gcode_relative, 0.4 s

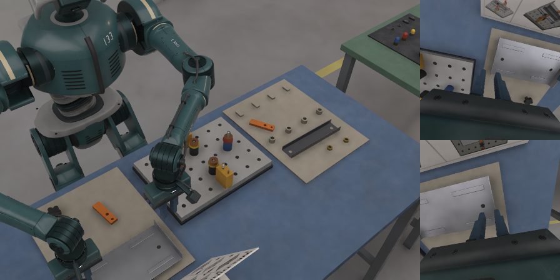R 543 -302 918, 0 0 -100, 0 -100 0, 20. L 543 -40 992, -1 -1 -100, -1 -100 1, 20. Base. Camera 1129 -403 1971, -53 45 -72, 62 78 3

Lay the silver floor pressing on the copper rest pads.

M100 (base) 3.2 -13.4 0.0
